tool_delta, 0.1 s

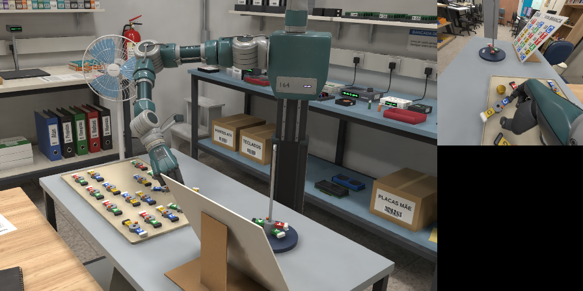R -102 559 1217, 40 91 11, 26 0 -97, 24, tips 15 20 125, 15 74 125, 6 44 74, -10 40 66, -22 39 59. Base. Camera 1457, 1 33 94, 100 -2 0

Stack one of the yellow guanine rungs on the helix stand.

R504502497514500469499t499500500i499500500m500500500r500500499l500500500 B500500500
